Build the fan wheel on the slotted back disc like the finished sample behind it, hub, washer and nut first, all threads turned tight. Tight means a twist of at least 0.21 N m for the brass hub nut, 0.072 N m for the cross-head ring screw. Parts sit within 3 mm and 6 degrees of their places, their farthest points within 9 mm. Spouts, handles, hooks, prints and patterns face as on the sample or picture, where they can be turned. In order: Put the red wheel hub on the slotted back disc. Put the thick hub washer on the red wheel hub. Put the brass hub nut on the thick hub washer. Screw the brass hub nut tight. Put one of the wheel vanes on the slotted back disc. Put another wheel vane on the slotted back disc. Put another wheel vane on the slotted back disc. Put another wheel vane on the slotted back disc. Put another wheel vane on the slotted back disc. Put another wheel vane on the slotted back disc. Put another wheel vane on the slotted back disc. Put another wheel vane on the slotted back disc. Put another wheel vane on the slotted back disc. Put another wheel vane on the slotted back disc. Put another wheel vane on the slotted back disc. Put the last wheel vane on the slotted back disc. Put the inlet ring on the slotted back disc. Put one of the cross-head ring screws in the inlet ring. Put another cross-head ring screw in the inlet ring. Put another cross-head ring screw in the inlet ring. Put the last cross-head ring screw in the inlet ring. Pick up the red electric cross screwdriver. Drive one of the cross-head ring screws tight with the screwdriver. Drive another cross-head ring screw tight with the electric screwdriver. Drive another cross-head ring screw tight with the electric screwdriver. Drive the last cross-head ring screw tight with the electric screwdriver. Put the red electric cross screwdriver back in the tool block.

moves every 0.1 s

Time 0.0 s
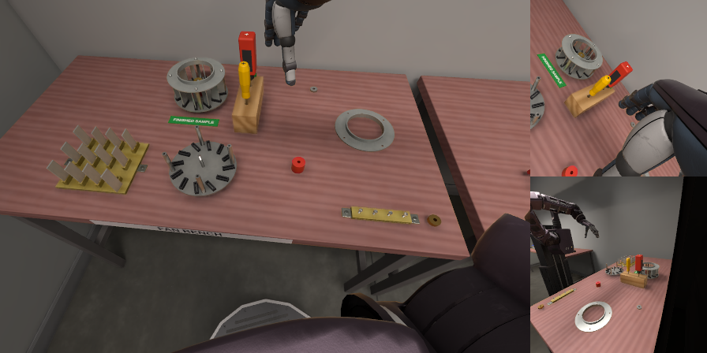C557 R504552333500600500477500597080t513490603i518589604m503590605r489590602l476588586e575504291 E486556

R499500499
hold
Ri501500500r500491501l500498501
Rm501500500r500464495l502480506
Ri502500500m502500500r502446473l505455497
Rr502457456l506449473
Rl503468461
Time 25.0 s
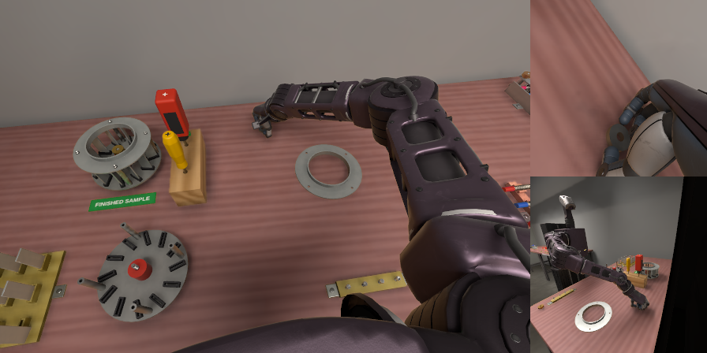C557 R497641383500600500453500588016t514519590i514558591m505537562r491534556l482533550e550567320 E486556

Rt500503500i500496501
Rt500503500i500496501
Rt501504500i501496501
Rt500501499i500499499
Rt501504498i501496498m500500498r500500498l500500499
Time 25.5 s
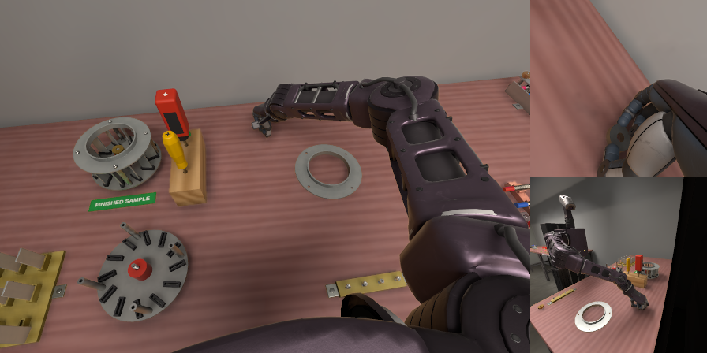C557 R497641383500600500453499588012t514521591i515555592m505537562r491534556l482533550e550567320 E486556

Rt500506498i501493497m500500497l500500498
Rr501500497l501500498
Rt500507498i501492497m500500497l501500498
Rr500500498l501501498
Rm500500497r500500498l500500498
hold
Rm500500497r500500498l500500498
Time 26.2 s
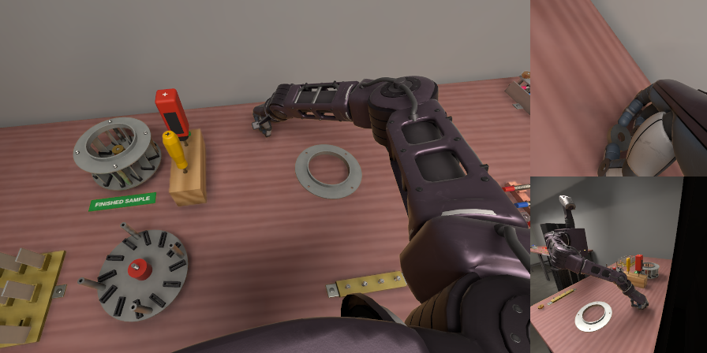C557 R497641383500600500453500588011t514522591i514556591m505537556r492533551l482533546e550567320 E486556

hold
R500496499m500500498r500500498l500501498
R500488499e501490501
R499479499
R499475499t500508497i501492497m500501499r500501499l500501499
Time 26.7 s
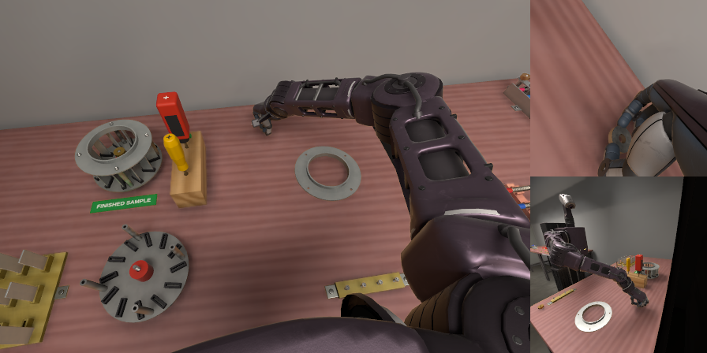C557 R497638383500600500453500588011t514522591i515554591m505537554r492533549l482534544e551566320 E486556

R499481498
R500488499
hold
Rr499501499
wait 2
B496504496
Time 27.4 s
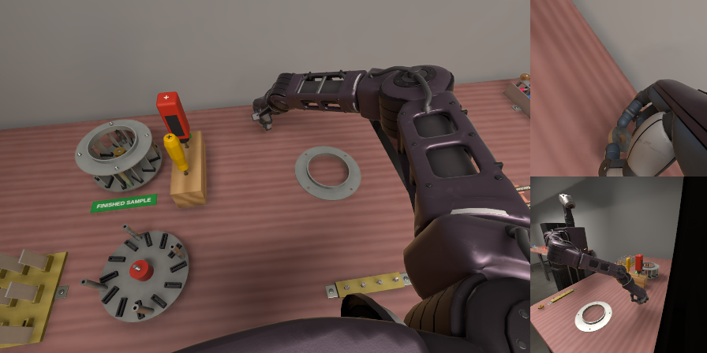C557 R497634383500600500453500588011t514522591i515555591m505538553r491535547l482535543e553563320 E486556

B488511489
B478520481
B470528474
B464534468
B459539463
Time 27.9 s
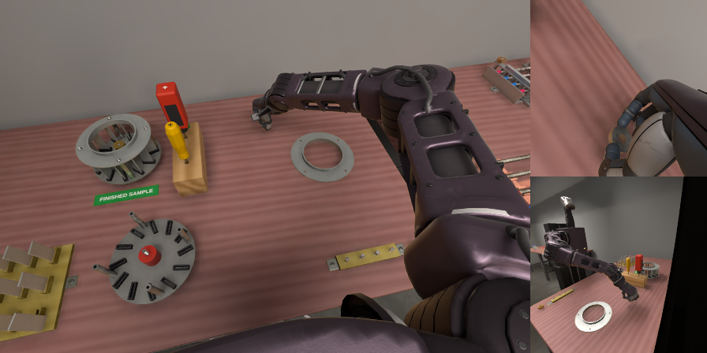C557 R496634382500600500453500588011t514522591i515555591m505538553r491535547l482535543e553563320 E486556

B454544459
B452547456
B452547456
B452547456
B454544458
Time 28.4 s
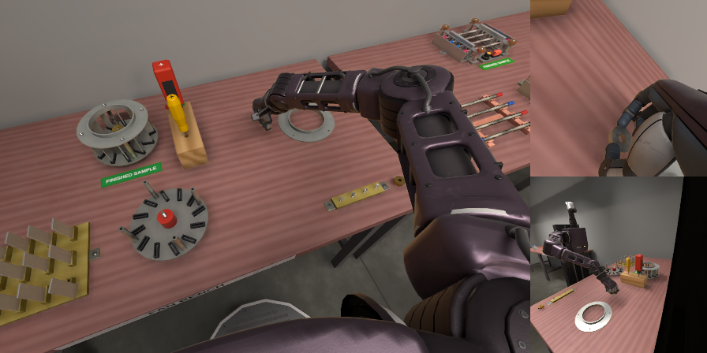C557 R497634383500600500453500588011t514522591i515555591m505538553r491535547l482535543e553563320 E486556

B458540462
B464535467
B470528473
R499501501 B478521480
B486513488
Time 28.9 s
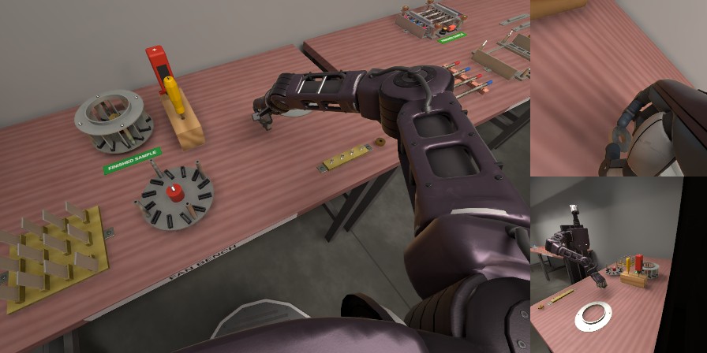C557 R497634383500600500453500588011t514522591i515555591m505538553r491535547l482535543e553563321 E486557

hold
hold
hold
hold
hold
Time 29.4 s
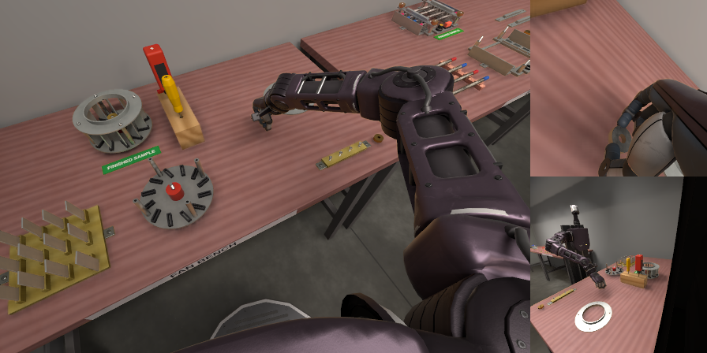C557 R497635382500600500453500588011t514522591i515555591m505538553r491535547l482535543e552563319 E486556

R499497498
R500491499
R500482499
R499465499
R499451498
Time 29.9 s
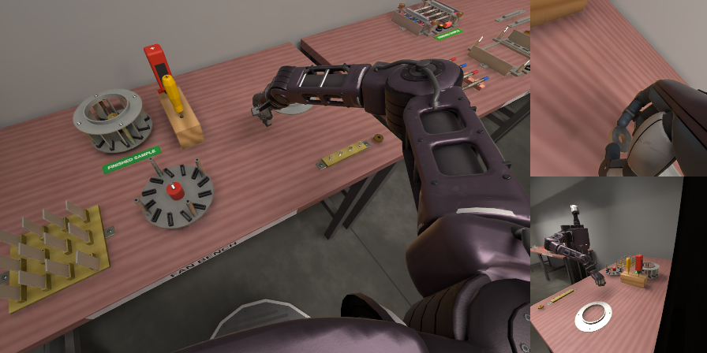C557 R497628383500600500453500588011t514522591i515555591m505538553r491535547l482535543e554560320 E486556

R499442499
R498440497e508467498
R493442492500498500500e506467497
R486450483500495500500e504471497
R476466473500489500500
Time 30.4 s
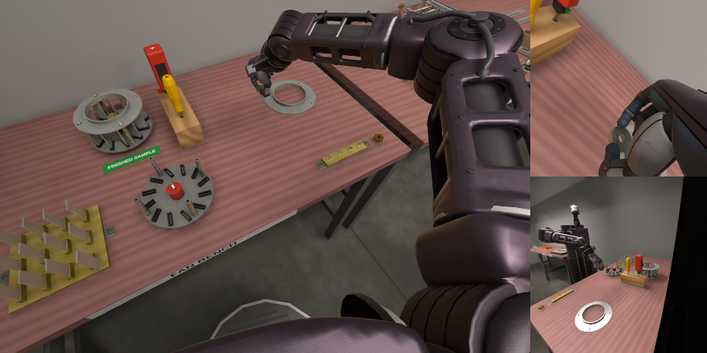C557 R494601380500600501451499587011t514522591i515555591m505538553r491535547l482535543e558545319 E486556

R469481466500483499500
R466494462499480499500
R464498461499479500500
R464500460500479500500
R464500460500478500500e487498503
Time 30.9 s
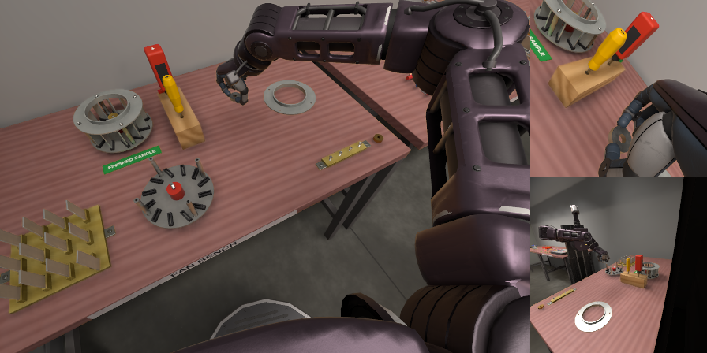C557 R479597363500600500427500568011t514522591i515555591m505538553r491535547l482535543e556543319 E486556

R464499460500478500500
R465500460499479500500
R465499460499479500500
R465500460500479500500
R464499460500479500500
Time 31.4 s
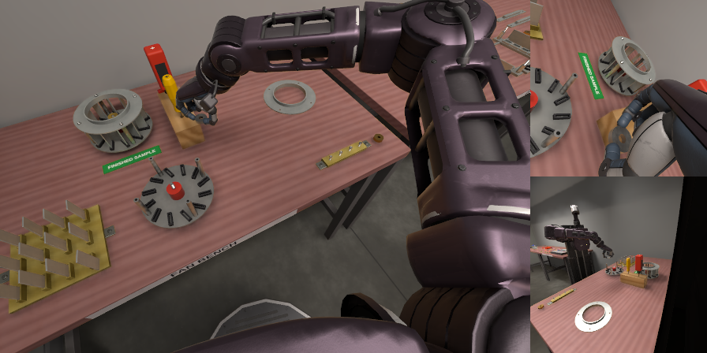C557 R462597344501600500407500538011t514522591i515555591m505538553r491535547l482535543e548543321 E486556

R464501460500479500500e473501503
R464503460500479500500
R466508462500480501500
R472523469499485501500
R480539477499492500500
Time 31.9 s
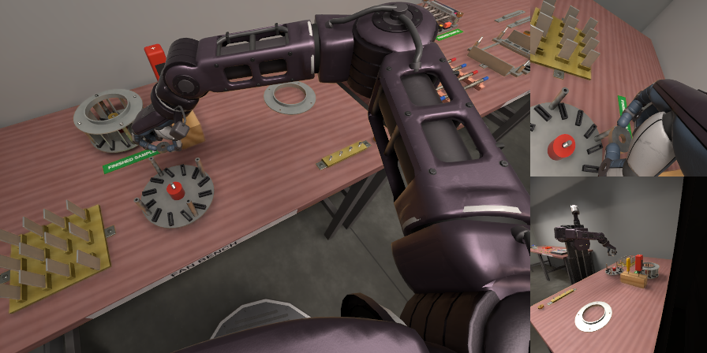C557 R446601327500600500400500506011t514522591i515555591m505538553r491535547l482535543e535546322 E486556

R489551487500497500500e484526501
R496552494
R500542499
R500529499
R500515499
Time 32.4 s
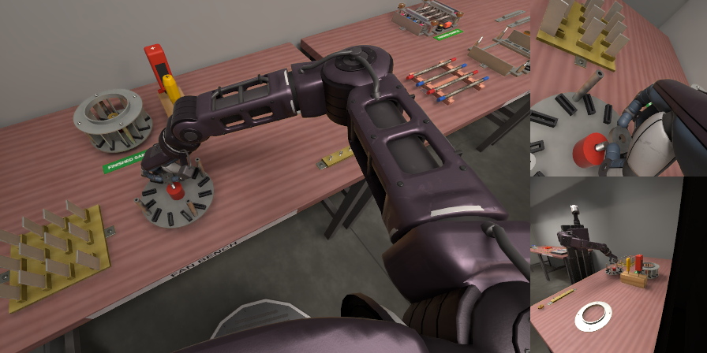C557 R444622324500600500400500503011t514522591i515555591m505538553r491535547l482535543e530558322 E486556

hold
hold
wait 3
R500499500
hold
hold
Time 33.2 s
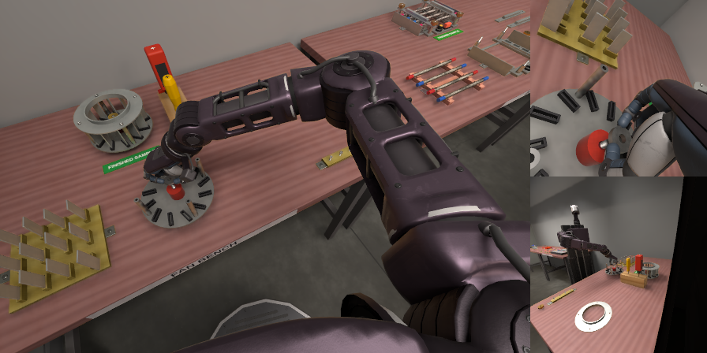C557 R444623324500600500400500503011t514522591i515555591m505538553r491535547l482535543e530559322 E486556

hold
hold
Re503513499
Re506527497
Re506536495
Re505537493
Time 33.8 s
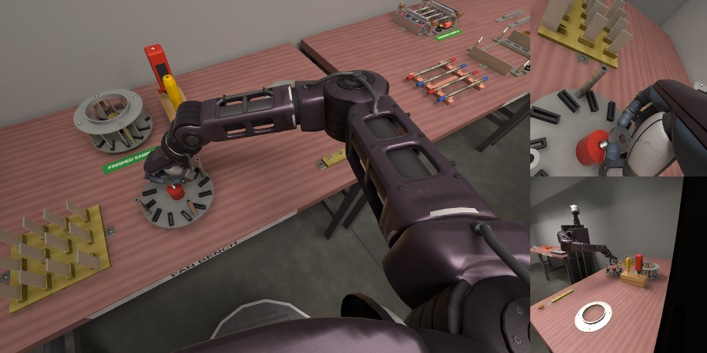C557 R444623324500600500400500503011t514522591i515555591m505538553r491535547l482535543e532567321 E486556

Re503540490
Re501539488
Re498537486
Re497529488
hold
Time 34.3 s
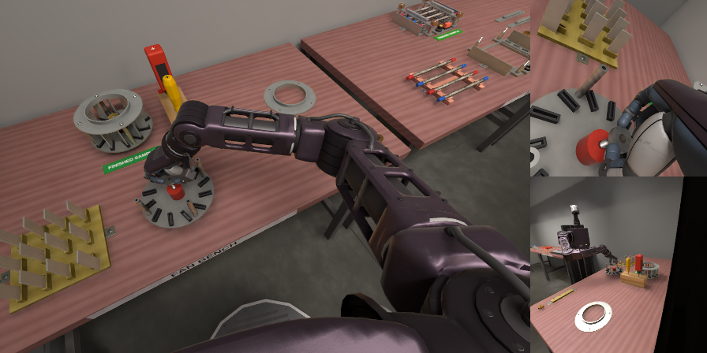C557 R444623324500600500400500504011t514522591i515555591m505538553r491535547l482535543e533585315 E486556

hold
hold
hold
R499500498501500500500
R500502497503500501500
R500504496
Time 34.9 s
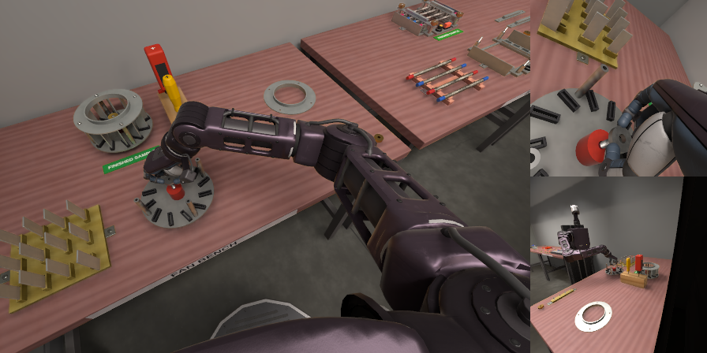C557 R444623324500600502400500503011t514522591i515555591m505538553r491535547l482535543e533586315 E486556

R500505497502500501500
R499505498
R499505499
R500506499
R500506499
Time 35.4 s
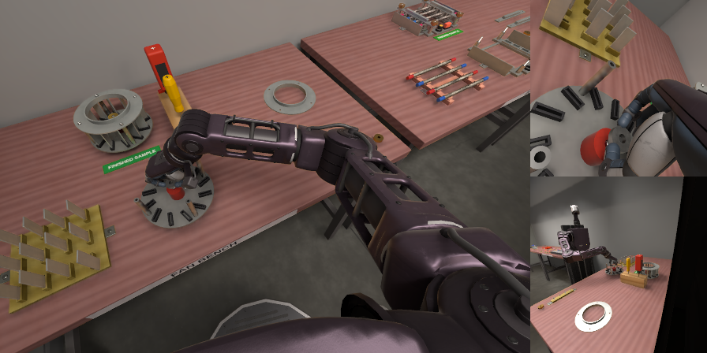C557 R444626324499600503400499503011t514522591i515555591m505538553r491535547l482535543e533588314 E486556

R500506499
R499505499
R499505499
R500506499
R500505499
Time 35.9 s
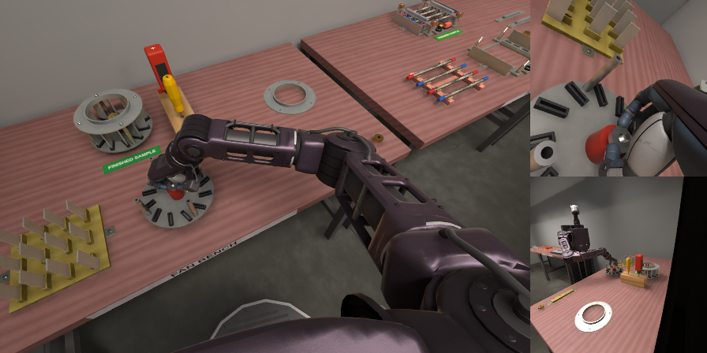C557 R444629324499600503400499503011t514522591i515555591m505538553r491535547l482535543e533589313 E486556

R500504499
hold
hold
hold
Rt501505498i501495498
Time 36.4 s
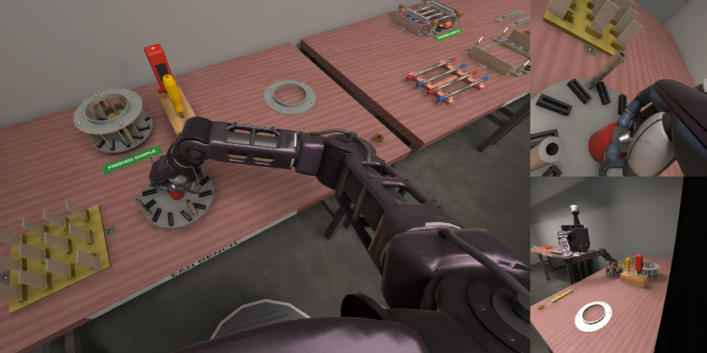C557 R444630324499600503400499503011t514522591i515555592m505538553r491535547l482535543e533589313 E486556

Rt500501500i500499500
Rt500498500i500502500
Rt499495501i499504500
Rt499493501i499508500m500500501r500500501l500500501
Rt499495500m500499505l500499503
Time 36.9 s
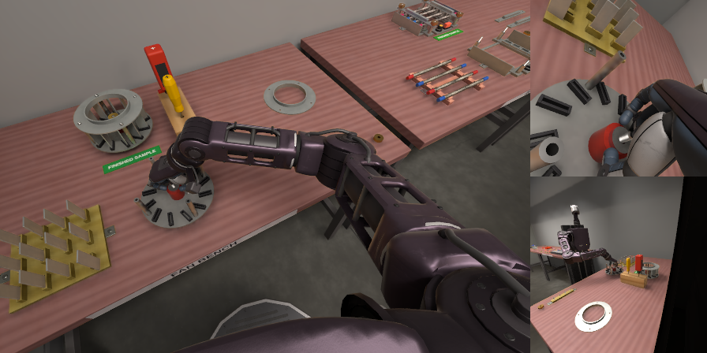C557 R444630324499600503400499503020t513517592i514560592m505538553r491535548l482535543e533589313 E486556

Rt500498499m500498506r500499505
R499500499m500499506r500499504l501499504
R499497499m500500502l501499503
R499490499m500500503r500500502l501499503
R499479499m500501504r500500502
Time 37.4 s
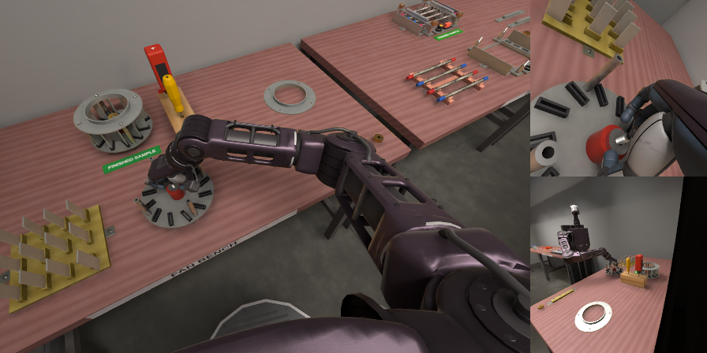C557 R444628324499600503400499503021t513516591i513563592m505536560r491534553l482533549e533589313 E486556

R499464499
R500458499r500500502l500500501
R500463499
R500476499
R499489499
